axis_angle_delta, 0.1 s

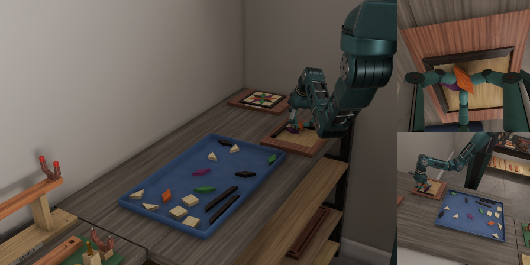R 416 -430 33, 0 0 -100, -80 60 0, 30, tips 0 -25 136, 20 12 136, -20 11 136. Base. Camera -191 1090 791, 53 -73 -43, -82 -57 -5

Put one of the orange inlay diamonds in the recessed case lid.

position: -0.1 0.0 -0.1; rotation: 0.38 0.74 -0.56 0.4; gripper: 2.8; thumb: 0.0 0.0 0.0; index: -0.1 -0.1 -0.1; middle: 0.0 -0.1 -0.1
base: 0.0 0.0 0.0
